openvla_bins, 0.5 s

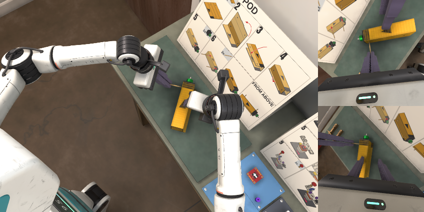R 119 2 934, -16 0 99, 93 34 15, 54. L 28 -78 989, 42 28 87, -27 95 -17, 2. Base. Camera 940, -3 -33 -94

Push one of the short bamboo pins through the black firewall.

128 128 128 128 128 128 107 150 134 126 128 128 128 1 128 128 128
